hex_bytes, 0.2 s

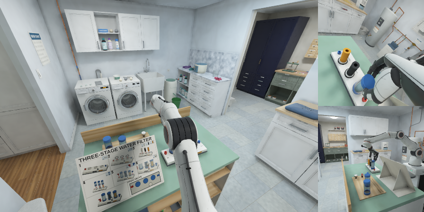R 104 623 655, 0 100 1, 76 0 -65, 49, tips 22 30 177, 34 101 178, 9 100 178, -14 61 79, -31 59 72. Base. Camera 1644, 0 48 88, 100 0 0

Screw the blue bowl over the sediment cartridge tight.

8007F380C7F1807C79BFC8027DD802800800800801813803800800800800800800800800800
